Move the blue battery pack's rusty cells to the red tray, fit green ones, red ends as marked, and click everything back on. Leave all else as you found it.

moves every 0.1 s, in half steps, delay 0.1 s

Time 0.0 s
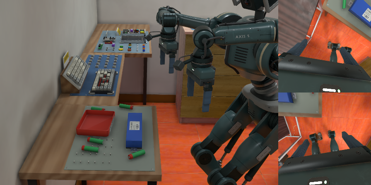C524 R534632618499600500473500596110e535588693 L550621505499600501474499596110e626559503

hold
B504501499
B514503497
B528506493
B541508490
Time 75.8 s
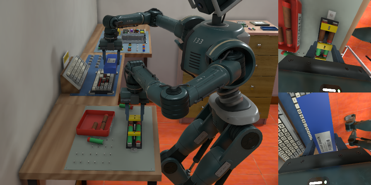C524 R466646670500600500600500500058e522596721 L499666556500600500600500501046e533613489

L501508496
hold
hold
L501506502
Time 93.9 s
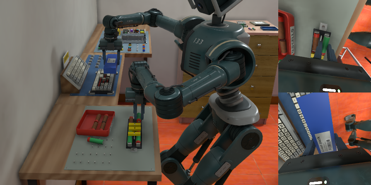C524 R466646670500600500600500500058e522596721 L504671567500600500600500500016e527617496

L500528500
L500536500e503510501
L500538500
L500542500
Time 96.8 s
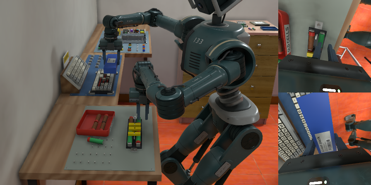C524 R466646670500600500600500500058e522596721 L508670567500600500600500500021e528616495

L498536501
L500542500
L500540500
L500526500
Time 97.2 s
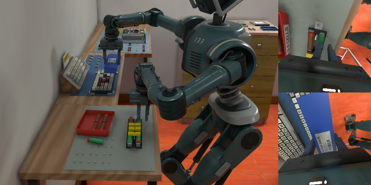C524 R467645670499600500600501500058e522596721 L507671567497600500600503500021e528617494

L502508499
L500504500
L500504500
hold
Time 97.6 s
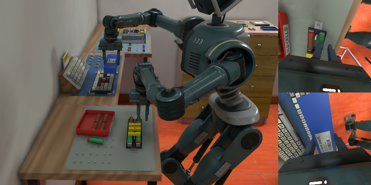C524 R466646670500600500600500500058e522596721 L508670567499600500600501500021e528617495

hold
L500486500
L496468501
L479462500
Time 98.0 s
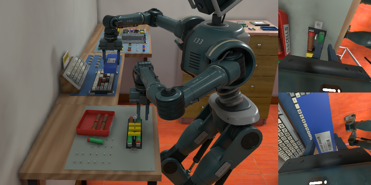C524 R466646670500600500600500500058e522596721 L507667567500600500600500500021e528615495

L460474500
L445494498
L445514498
L466528498
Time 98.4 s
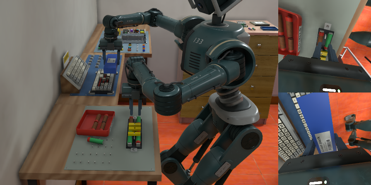C524 R466646670500600500600500500058e522596721 L497665567500600500600500500021e525614497

L489534499
L498532501
L500528500
L500522500
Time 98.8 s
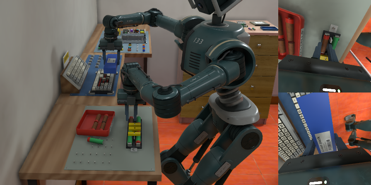C524 R466646670500600500600500500058e522596721 L496672567500600500600500500021e526617498

L500516500
hold
hold
hold
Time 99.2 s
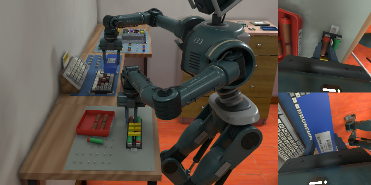C524 R466646670500600500600500500058e522596721 L496674567500600500600500500021e526618498

L500500500500500500479
hold
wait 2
L500494500
L500482500
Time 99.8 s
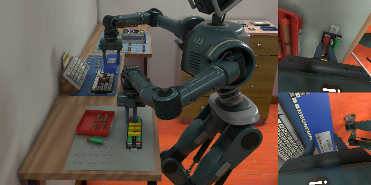C524 R466646670500600500600500500058e522596721 L496674567500600500600500500016e526618498

L500464500e495474497
L500448500
L487444498
L461458489500504500500
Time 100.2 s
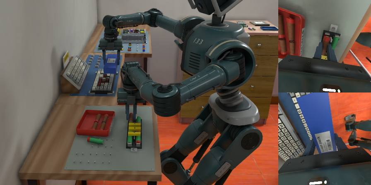C524 R466646670500600500600500500058e522596721 L495666567500600500600500500016e525613498

L432472484
L411482477500504500500
L402490476500506500500
L400498475498506501500
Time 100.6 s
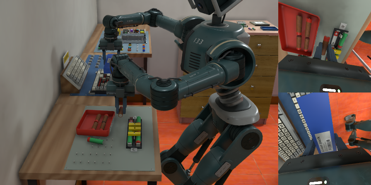C524 R466646670500600500600500500058e522596721 L480661563500600501600500497016e521610502

L400506475498506501500
L397510473501506502500
L409518476501506502500
L429526482
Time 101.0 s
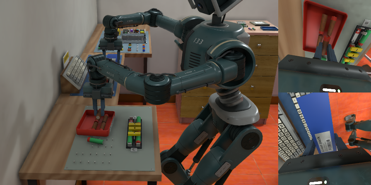C524 R466646670500600500600500500058e522596721 L458662557501600501600499493016e516610511

L457534488499504503500
L482540495e494510514
L496540499
L498534501
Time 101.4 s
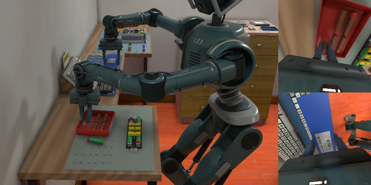C524 R466646670500600500600500500058e522596721 L451669555500600500600500491016e514612516

L500526500
L500516500
L500508500
hold
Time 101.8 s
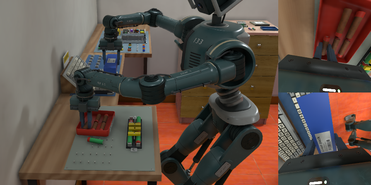C524 R466646670500600500600500500058e522596721 L450674555499600500600501491016e515614516

hold
hold
L500500500500500500510
L500500500500500500506
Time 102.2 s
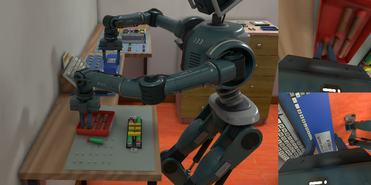C524 R466646670500600500600500500058e522596721 L450674555499600500600501491021e515614516

hold
hold
L500484500
L500454500
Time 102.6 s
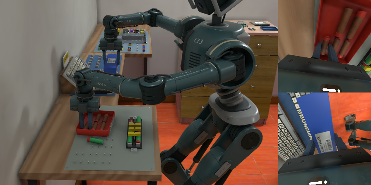C524 R466646670500600500600500500058e522596721 L450673555500600500600500491022e515613516

L504442492500484500500
L510454480500458500500
L518472465500434500500
L526486450500420500500e522492451
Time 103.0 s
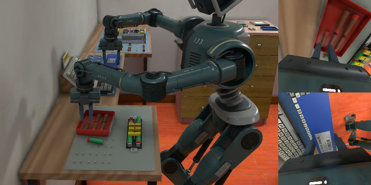C524 R466646670500600500600500500058e522596721 L452663551499600500598501518022e516610511

L530498442500412500500
L531504440501410502500
L530508442500414500500
L527508445500420500500
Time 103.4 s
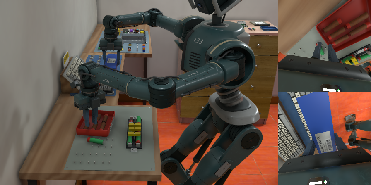C524 R466646670500600500600500500058e522596721 L458663540499600500573501568022e521610502

L522508455500432500500
L516508466500448500500e519500475
L510504478500468500500
L506500492500486500500
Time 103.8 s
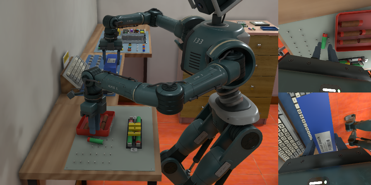C524 R466646670500600500600500500058e522596721 L463665531500600500534500594022e528611494

hold
hold
hold
L498514501510500497504
L498528501519498494500
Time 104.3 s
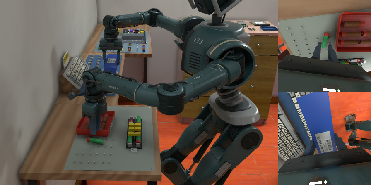C524 R466646670500600500600500500058e522596721 L463665531500600500532499595024e528612493

L500534500519498494500
L501530502515500495500
L501524502508500498500
L501520502
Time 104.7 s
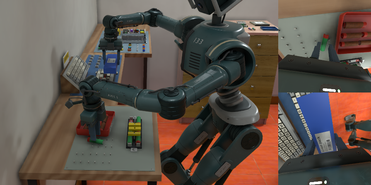C524 R466646670500600500600500500058e522596721 L463672531504599513531486594026e529616493

L500514500
L500510500
hold
L500502500
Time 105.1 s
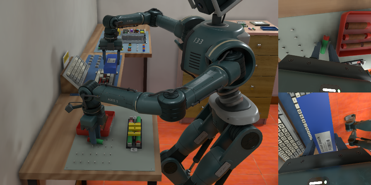C524 R466646670500600500600500500058e522596721 L463674531504599513531486594026e529617494

hold
hold
L500500500500500500474
hold
hold
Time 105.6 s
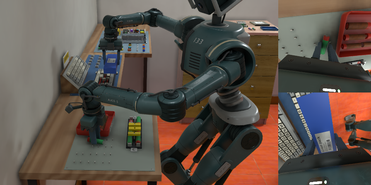C524 R466646670500600500600500500058e522596721 L463675531504599513531486594017e529617494

hold
L500492500
L500480500
L500466500
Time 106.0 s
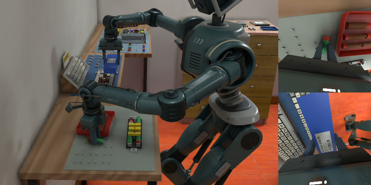C524 R466646670500600500600500500058e522596721 L463673531504599513531486594016e529617493

L500456500
L512454511498514501500
L534460534496538501500
L553474557494560502500e501484496
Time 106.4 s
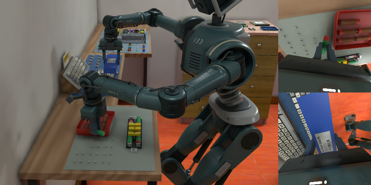C524 R466646670500600500600500500058e522596721 L466664534505599511543488589016e529613492

L569488573493576504500
L576500581493582504500
L578506582495584506500
L574508582495580506500
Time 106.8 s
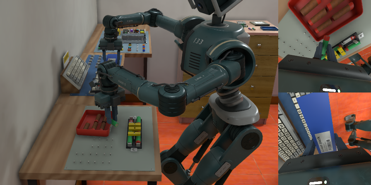C524 R466646670500600500600500500058e522596721 L482663551504600503586495551016e528613493

L568510577495574506500
L556510564497562505500
L543508550501548504500e488502516
L527504531501530502500e492496509
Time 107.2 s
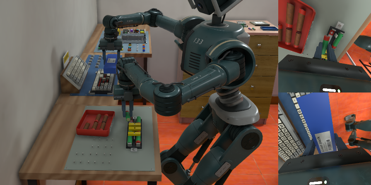C524 R466646670500600500600500500058e522596721 L494664565500600500600500506016e525614497

L512500513
L503500503500502500500
hold
hold
L499514498
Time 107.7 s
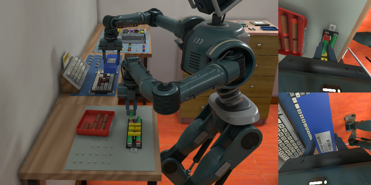C524 R466646670500600500600500500058e522596721 L496665567500600500600500500016e525613498

L499528498
L500532500
L498528501
L500526500
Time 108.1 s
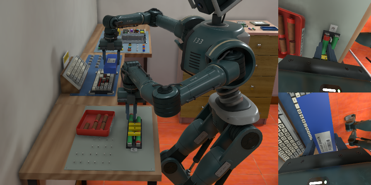C524 R466646670500600500600500500058e522596721 L496671567500600500600500501016e525616498

L500528500
L500536500
L500540500
L500542500
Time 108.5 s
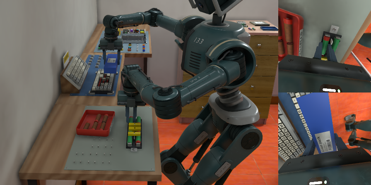C524 R467645670499600500600501500058e522596721 L495673567499600500600501501016e526618498

L502540499
L502526499
L502512499
L502508499
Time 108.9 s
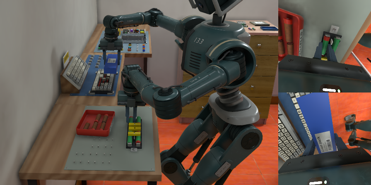C524 R466646670500600500600500500058e522596721 L495673567499600500600501501016e526618498

hold
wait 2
L500500500500500500500
hold
hold
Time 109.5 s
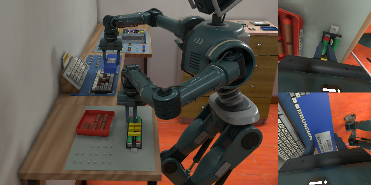C524 R466646670500600500600500500058e522596721 L495673567499600500600501500016e526618498

hold
L500500500500500500510
L500500500500500500505
hold
L500490500
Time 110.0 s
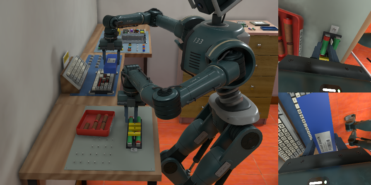C524 R466646670500600500600500500058e522596721 L495673567499600500600501500021e526618498

L500480500
L498478501
L496482499
L485490498
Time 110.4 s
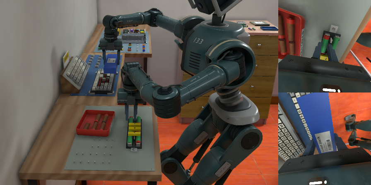C524 R466646670500600500600500500058e522596721 L495669567499600500600501500021e525616498

L477498499
L481510500
L492520500
L500532500
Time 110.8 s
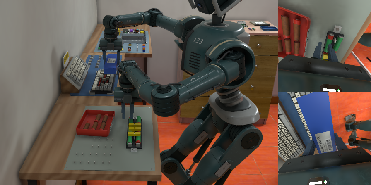C524 R466646670500600500600500500058e522596721 L492669567499600500600501501021e524616499

L500536500
L500542500499500498500
L502540499
L502526499
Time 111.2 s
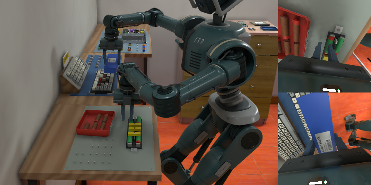C524 R467645670499600500600501500058e522596721 L491671567500600501600500500022e525617499

L502508499
L502504499
L500502500
hold
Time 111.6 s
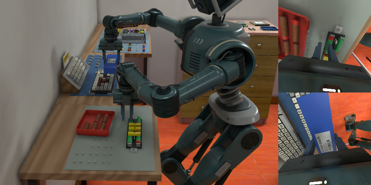C524 R466646670500600500600500500058e522596721 L492670567500600500600500500021e524617499

hold
L500486500500500500537
L501468497
L508460485
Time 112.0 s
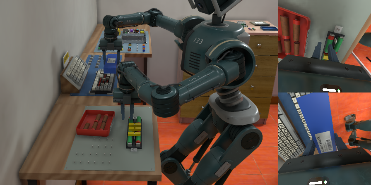C524 R466646670500600500600500500058e522596721 L492667566500600500600500500032e524615499

L517466467
L526480442
L532494427
L530502434
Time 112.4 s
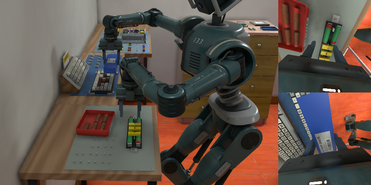C524 R466646670500600500600500500058e522596721 L497663555500600500600500500058e532613490

L523506453
L511504476
L503502491
hold
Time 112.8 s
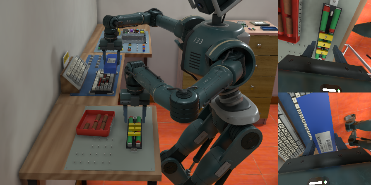C524 R466646670500600500600500500058e522596721 L500663549500600500600500500058e538613484

hold
L501506496
L500510492
L501512489
L501514489
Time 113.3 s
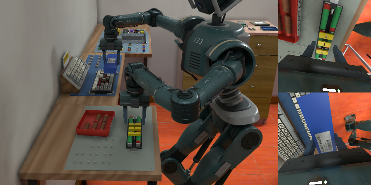C524 R466646670500600500600500500058e522596721 L500665547500600500600500500058e539614484

L500516494
L499518498e503502497
L500518500
L500516500
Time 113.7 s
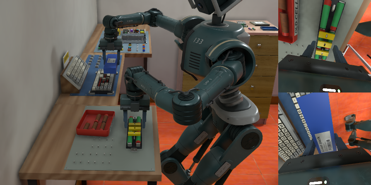C524 R466646670500600500600500500058e522596721 L500668547500600500600500500058e540614483

L501514502
L501510502
hold
hold
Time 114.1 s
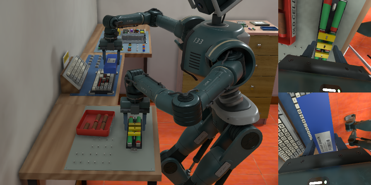C524 R466646670500600500600500500058e522596721 L500671547500600500600500500058e540615483

hold
L500500500500500500460
L500500500500500500460
L500500500500500500460
L500500500500500500460
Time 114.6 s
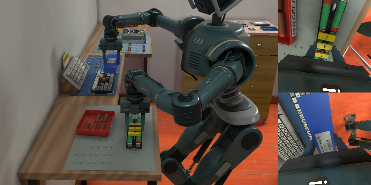C524 R466646670500600500600500500058e522596721 L500671547500600500600500500047e540615483

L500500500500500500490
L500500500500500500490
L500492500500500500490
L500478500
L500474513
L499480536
